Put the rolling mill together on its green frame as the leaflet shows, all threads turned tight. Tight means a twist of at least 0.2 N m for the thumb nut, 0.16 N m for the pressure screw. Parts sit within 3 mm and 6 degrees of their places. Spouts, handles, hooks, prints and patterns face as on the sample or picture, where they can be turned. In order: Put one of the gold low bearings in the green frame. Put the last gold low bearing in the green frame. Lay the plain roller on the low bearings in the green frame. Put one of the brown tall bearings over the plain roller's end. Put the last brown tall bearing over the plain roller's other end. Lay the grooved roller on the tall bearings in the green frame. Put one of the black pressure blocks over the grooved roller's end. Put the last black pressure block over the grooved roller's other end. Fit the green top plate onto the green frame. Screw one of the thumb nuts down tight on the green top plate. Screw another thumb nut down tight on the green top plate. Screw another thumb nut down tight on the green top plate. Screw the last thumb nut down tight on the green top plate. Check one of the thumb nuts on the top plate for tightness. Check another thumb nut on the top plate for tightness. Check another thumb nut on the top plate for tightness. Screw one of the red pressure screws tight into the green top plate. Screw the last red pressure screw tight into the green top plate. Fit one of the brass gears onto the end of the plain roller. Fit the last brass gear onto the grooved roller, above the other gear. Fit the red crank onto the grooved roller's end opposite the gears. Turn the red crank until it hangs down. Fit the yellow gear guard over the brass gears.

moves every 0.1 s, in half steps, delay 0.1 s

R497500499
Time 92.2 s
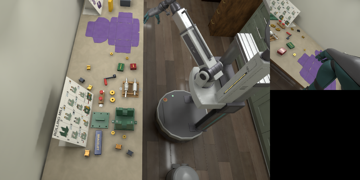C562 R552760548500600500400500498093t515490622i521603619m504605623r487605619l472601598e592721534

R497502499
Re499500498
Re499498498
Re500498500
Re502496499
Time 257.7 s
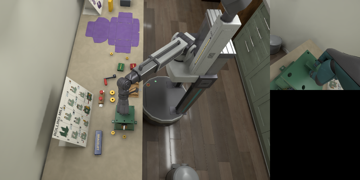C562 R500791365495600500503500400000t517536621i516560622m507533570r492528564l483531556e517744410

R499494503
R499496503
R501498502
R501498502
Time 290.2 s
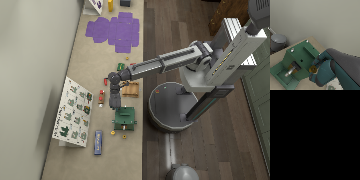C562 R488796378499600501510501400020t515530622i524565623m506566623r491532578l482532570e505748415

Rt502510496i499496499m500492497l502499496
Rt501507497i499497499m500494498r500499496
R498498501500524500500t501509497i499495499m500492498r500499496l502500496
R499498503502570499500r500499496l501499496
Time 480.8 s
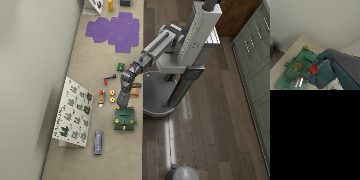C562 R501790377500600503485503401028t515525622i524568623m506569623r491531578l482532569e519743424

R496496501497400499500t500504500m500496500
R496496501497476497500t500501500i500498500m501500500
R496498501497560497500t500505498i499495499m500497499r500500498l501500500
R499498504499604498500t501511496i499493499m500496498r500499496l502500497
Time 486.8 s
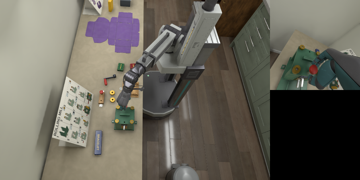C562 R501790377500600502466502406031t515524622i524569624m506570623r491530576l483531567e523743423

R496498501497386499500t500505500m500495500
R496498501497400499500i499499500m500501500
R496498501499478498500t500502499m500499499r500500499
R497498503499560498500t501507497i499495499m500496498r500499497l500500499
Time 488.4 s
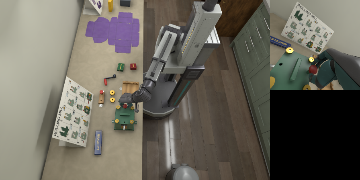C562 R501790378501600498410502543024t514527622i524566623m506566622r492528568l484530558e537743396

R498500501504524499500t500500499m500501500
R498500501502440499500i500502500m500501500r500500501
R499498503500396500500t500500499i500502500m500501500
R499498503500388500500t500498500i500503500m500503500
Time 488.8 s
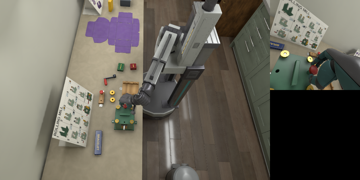C562 R500790377501600499409502542027t514525621i525568623m506567623r492529570l483530560e535742390

R498498501500386500500
R498498501498386501500i500503500m500503500r500500502l500500502
R499498503496386501500r500501503
R497498503498386501500t501499501r500502504l499501507
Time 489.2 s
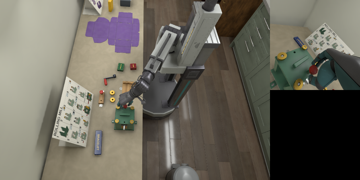C562 R501790377502600501408502461032t514524621i525571623m506571623r492529571l483530561e536743411

R496498501498386501500i499501500m500501500r500502505l499501507
R496498501497388499500l499502507
R496498501497388499500l500501503
R494498502497386499500t500502500i500499500m500499500r499500502l500501503
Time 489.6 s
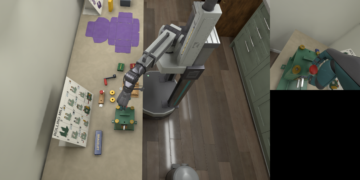C562 R501790378500600503465502406034t515523622i524572623m507572623r492531577l482531568e524743423

R496498499497386497500t500506500i500496500m500495500l500501502
R496498499499394496500i500496500
R496498501499430498500t500505500i500495500m500495500
Rt500500499i500495500m500498500
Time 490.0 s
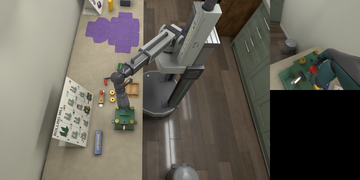C562 R500790377499600502540502408026t515527622i524569623m507568623r491531579l482532570e505743420

Rt500504499i500499500r500500499
R497498503499500498500t501510497i499497499m500496498r501499496l501500498
Rt501515496i499495499m500494498l502499496
R498498501499506498500r500499496
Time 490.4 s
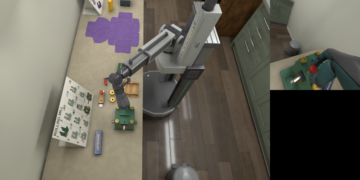C562 R500790377499600501545501411024t515528622i524568623m507568623r491531577l482532569e502743419

R498498501500546500500i499493498m499492497r500499496l501499496
R498498501502588499500r500499496l501499496
R499498503500608500500r500499496l501499496
R499500503500612500500i499493499m500494498r500499496l501500496
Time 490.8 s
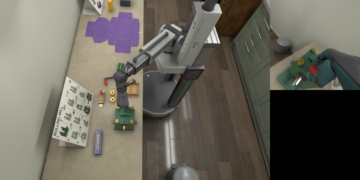C562 R500790377501600502505502400023t515529622i524567622m506566622r492530573l483530563e509743422

R499500503498614501500r500499496l501500497
R498498501499614503500t502513496r500499496l501500497
R498500501501614502500r500499496l500500498
R498500501500614500500
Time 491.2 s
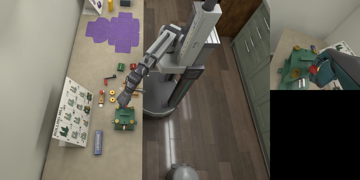C562 R501790377502600501430502428023t515529622i524567623m506567622r492529568l484530559e527743422

R496500501501614502500r500500496l500501499
R496500501503614501500
R496500501503614501500
R496500501502614499500t502511497i499495499m500496499
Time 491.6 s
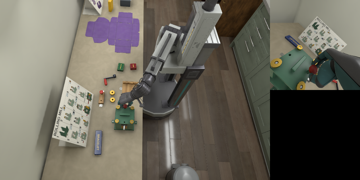C562 R501790377502600499400502503023t515528622i524567623m506566622r492528565l483531557e537743406

R496500501502614499500t501504499i500499500m500499500r500500499
R496500501502600499500t501500500i500501500m500501500r500500501
R496500501503522501500t501500500
R497500503502440499500t501500500i500501500m500501500
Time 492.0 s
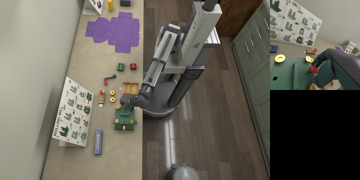C562 R500790377500600498426502568026t515527622i524567623m506567623r492528566l483531557e533742386

R499500504502398499500t500500499i500502500m500501500
R499498503500386500500t499498499i500504500m500503500
R499498503500384500500t499497499i500503500
R499498503498386501500t499498500
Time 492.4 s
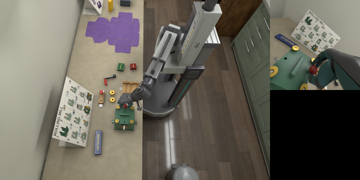C562 R500790377502600500400502502030t515525622i524570623m506570623r492528566l483531557e538743401

R499498503498386501500t500499500i500501500m500501500r500500503l499500502
R497498503496386501500m500501500l500499506
R496498501496388501500m500501500r499502506l499500506
R496498501497388499500t500501500i500499500m500499500r499503509l499502511
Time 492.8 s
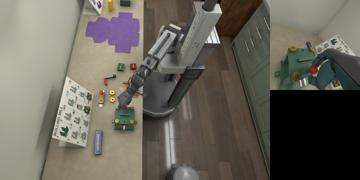C562 R501790377501600502431502428033t515523622i524572623m506571623r492528569l483530561e531743419

R496498501497386499500t500504500i500495500m500496500
R496496501497386499500
R496496501497386499500t500504500i500495500m500496500
R496498501497400499500t500503500i500496500m500496500
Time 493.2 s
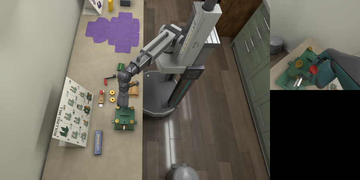C562 R501790377499600502506502400027t515526622i524568623m506568623r491531578l482532570e514743424

R496498501499476498500t500501500i499499500m500499500
R497498503499560498500t501506498i499496499m500498499r500499498l501500499
R499500504499604498500t501511496i499494498m500496498r500499496l501499496
R499500503499612498500t502512496i499492498m500494497l502499496
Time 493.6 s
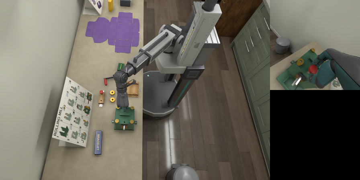C562 R500790377500600502505502400024t515528621i524567623m506567623r491531578l482532569e509743422

R498498501500612500500t502511497m500493498r500499496l502499496
R498498501500612500500r500499496l501500496
R498498501501614502500r500499496l501499496
R498500501501614502500i499492499r500499496l501499496
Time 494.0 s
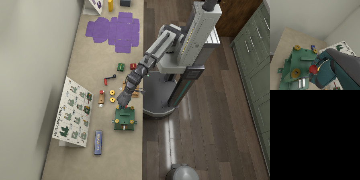C562 R501790377502600501430502428023t514528621i524567623m506566623r491530573l483531563e527743422

R498500501501614502500r500499496l501500496
R496500501500614500500
R496500501502614499500t502512497r500499496l500500498
R496500501504616499500t502509498i499495499m500496499l500500499
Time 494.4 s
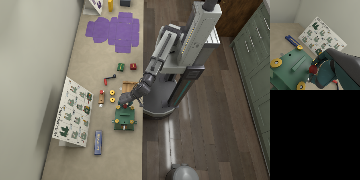C562 R500790377502600498400502503023t513528621i525566623m506566623r492529569l484531559e537743407

R496500501504614499500t502503500i499499500m500499500r500501500l500500501
R498500501503600501500t502500500i500501500m500501500r500501502
R498500501503524501500t503500500
R498500501502440499500i500502500m500502500
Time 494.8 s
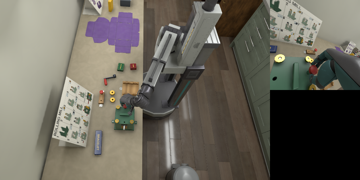C562 R500790377500600498426501568026t513526622i524567623m506567623r492529569l484531559e534743386

R499498503501396497500t501500499
R499498503500386500500t500498499i500504500m500503500
R499498503500386500500t500497499m500503500
R497498503498386501500t500498500l500500501
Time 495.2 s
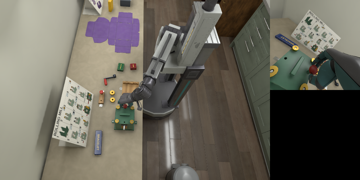C562 R501790377502600500400502502030t514525621i524570623m506569623r492529570l484531559e538743401

R496498501498386501500i500502500m500502500r500501503l500499504
R496498501498388501500r500500505l500499506
R496498501498386501500t501500501i499501500r500500505l499501508
R496498501497386499500r500501503
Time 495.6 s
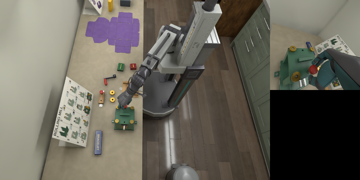C562 R501790377501600502431502428034t514523621i524572623m506572623r492529574l483530564e531743419

R496498501497386499500r500501502
R496498501497388499500t500501500i500497500m500498500r500502502l500501504
R496498501497388497500t500505500i500493500m500495500l500501503
R496498501497392497500
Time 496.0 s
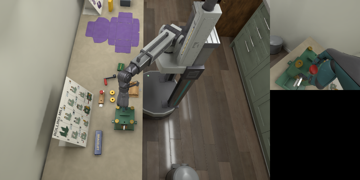C562 R501791378499600502506502400032t515524622i524570623m506571623r492531577l482532569e514743424

R496496501497430499500t500505500i500495500m500495500
R496496501499472498500t500501500i500498500m501500500
Rt500505498i499495499m500498499r500499499
Rt501510497i499492498m500495498r500499496l501500497
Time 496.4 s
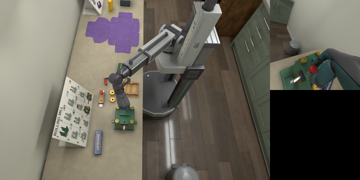C562 R500790377499600501545501411026t515527622i524567624m507568623r492532578l482532570e502743419

Rt501516495i499489498m499492497l501499496
Rt503524490i498484496m499487495r500499496
R499498503500508500500t503529487i497481495m499485494r500499496l501499496
R499500503500542500500t503530487i497480495m500485494r500499496
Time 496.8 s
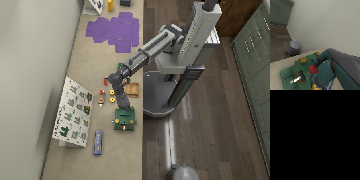C562 R500790377499600501545501411022t515529621i524566623m506566622r492531574l483531566e501743419

R499500503502580499500r500499496l501500496
R501500502500600500500t506529487r500499496l501500496
R499500503500596500500t510530487i496483495r500499496l501500496
R497498503498562501500t513530487i496485496m498484494r500499496l501500497
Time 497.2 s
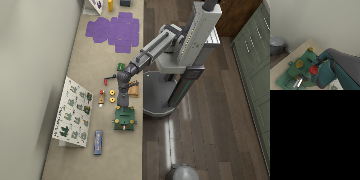C562 R501790377501600502490502401020t507529621i525562623m507566623r492529570l483531561e513743423

R496498501498526501500t516530487m498483493r500499496l500500497
Rt518530487r500500496
hold
Rt513524491i497489497m500488495
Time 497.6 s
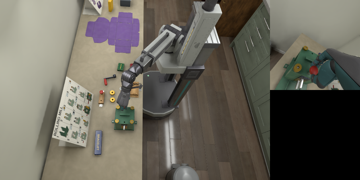C562 R501790377501600501472501404020t509529621i525562623m505566623r492529565l483531557e520744425

R497498503t502509497i499496499m500496498r500500501
R497496503t497500499i500501500m500501500l500500501
hold
Rt498500500i499501500
R495500504t499500500m500501500
R492502502500492500500t499498500i500502500m500503500
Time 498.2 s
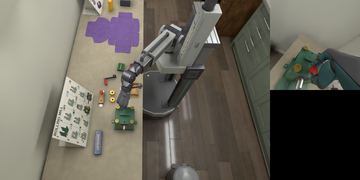C562 R501790377501600501471501404024t507527621i526564623m505568623r492529566l483531558e520743425

R494502502502458499500t502495500i499507500m500507500r500500503l500500504
R497500503502420499500t508503501i498500500m501498500r499503512l499502513
R497498503500400500500t508506501i498497500m501495500
R496498501498402501500i499497500
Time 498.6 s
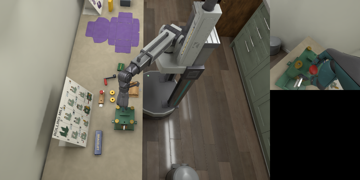C562 R500790377500600502500502400031t510525621i525569623m506572623r492529571l483531563e512743423

R496498501497438499500t502501500i499497500
R498498501499476498500t500506498i499493499m500498499r500500499l501500500
Rt500512496i499490498m500496498r500499496l501499497
Rt500516495i499490498m500495498l502499496
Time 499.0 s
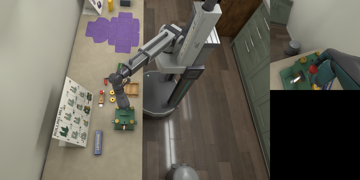C562 R500790377499600501545501411025t515527622i524567623m506567623r491532578l482532570e502743418

Rt501519494i499489498m500494498r500499496
Rt502528489i498484496m499489496r500499496l501499496
R499498503500506500500t503531486i497481495m499487495r500499496l501499496
R499498503500542500500t503532485i497480494m499486494r500499496l501499496
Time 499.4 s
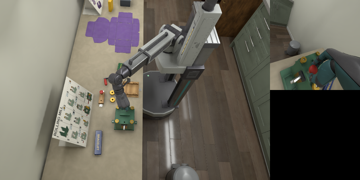C562 R500790377500600501545501411022t514529622i524566623m506566622r492530574l483531565e501743418

R499498503500580500500r500499496l501500496
R501498502500598500500t504524490i497485496m500490496r500499496l501500497
R500498500498596501500t508522492i496487497r500499496l501500497
R498498501498562501500t513525490i496487496m500488495r500499496l500500498
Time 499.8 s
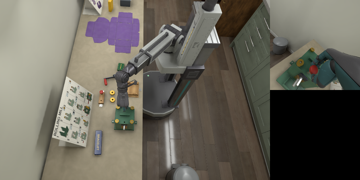C562 R501791377501600502499502400019t505531621i526563623m505566622r492529569l484530560e513743423

R499496503498524501500t515528488i496484495m500487495r500500496
Rt516530486i496481494m500486494r500500496l500501499
Rt517530486m500487495
Rt513523491i497485496m500490496
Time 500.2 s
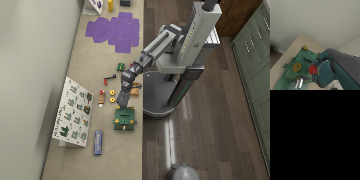C562 R500791377500600500471501404018t505532621i525564623m506565622r492529565l483531557e520744425

R503496501t504508498i498495499m500497499r500500501l500500501
R503496501502500499500t499500500i499500500m499500500l500499501
Rt500499500i499501500m499501500
R501496502t501499500i500501500
R501490502i500501500m500501500
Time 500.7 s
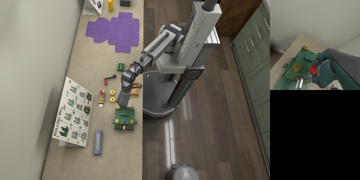C562 R501790377500600501471501404022t504529621i525566623m506567623r492528566l483530557e520743424

R497484503t501498500i500503500m500502500
R489472510500498500500t504492500i500506500m501507500r500500503l500500502
R476462523500496500500t506497501i499501500m501503500r499501505
R455472542500494500500t507496501i499502500m500504500r499501506l500501507
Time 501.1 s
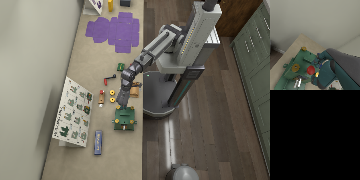C562 R500786378500600501472501404032t507524621i525571623m506572623r492528568l483530558e519740425

R437490557500492500500t506496501i499504500m500505500r499502507l500501507
R425512567500490500500t504495500i499506500m500506500r500502506l500501507
R421526572500490500500m500503500r500501503l500501503
R421536574500490500500t501498500r500501502l500501502
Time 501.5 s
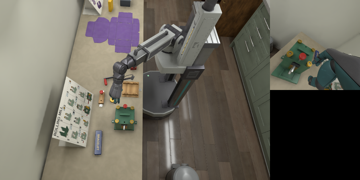C562 R487785390500600501478501402041t514520622i524575623m506578623r491531576l483531566e508738434

R421540572500490500500m500498500l500501504
R422544570500490500500t501500500r500500501
R424548569500490500500r500500501
R426552569502490499500
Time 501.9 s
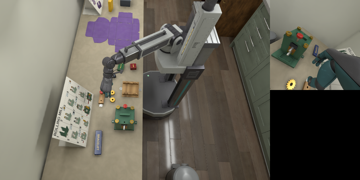C562 R471794405501600500486501401042t515519622i523576623m506576623r491531578l482532569e493745446

R429556565503490501500
R438564556501490502500
R450568548500492500500
R466556532500494500500
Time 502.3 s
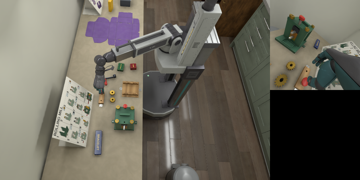C562 R457807418500600501493501400042t515519622i523576623m506576623r491531579l482532570e479756456

R480538517501496502500
R492520509
hold
hold
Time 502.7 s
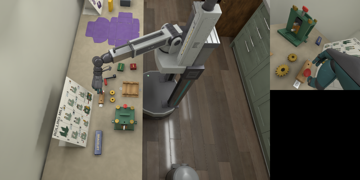C562 R454814422500600501496501400042t515519622i523576623m506576623r491531579l482532570e474763460

hold
hold
R498506501
R498514501499498498500
R498526501
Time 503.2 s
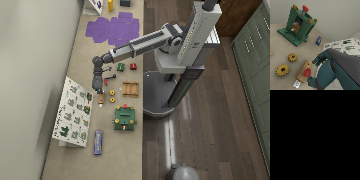C562 R454815421500600501496501400042t515519622i523576623m506576623r491531579l482532570e474764460

R498534501t500501500i500496500m500499500
R500534500t500505500m500496500
R501530502i500495500m500498500r500500499
R499522503t500501500i500498500
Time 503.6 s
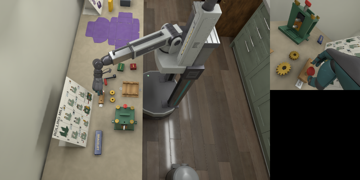C562 R454822421501600501496501400037t515521622i523572623m506574623r491531579l482532570e473769459

R499510503
R499504503t500501500m500498500
Rt500501500i500496500m500499500
Rt500505500i500492500m500496500
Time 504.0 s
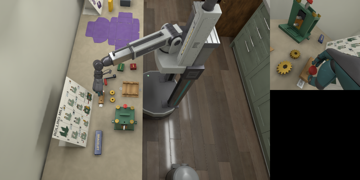C562 R454824421501600501496501400034t515522622i523571623m506573623r491532578l482532570e473772460

Rt500505500i500492499m500496500
Rt500505500i500492499m500496500
Rt500499500i500498500m500496500
Rm500496500
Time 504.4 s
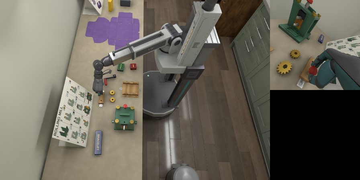C562 R454824421501600501496501400026t515525622i524564623m506568623r491532578l482532570e473772460

Rm500496500
Rm500495500
Rt501503500i500498500m501500500
Rt501509498i500495499m500499499r500499498
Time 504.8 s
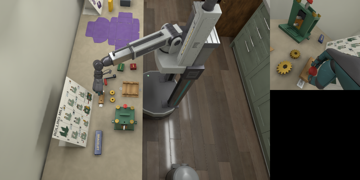C562 R454824421501600501496501400026t515523622i524564623m506564623r491532578l482532570e473772460

Rt501514497i499493499m500496498r500499496l501500497
Rm499494498l501499496
Rt501510497m500495498r500499496
R498494501r500499496l501499496
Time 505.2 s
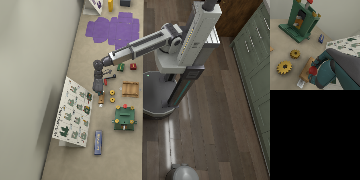C562 R454824421501600501496501400023t515525622i524562623m506564623r491531575l483531566e473772460

R498488501i499495499r500499496l501500496
R499480503m500496499r500499496l501500496
R499472503r500499496l501500496
R499472503r500499496l501500497
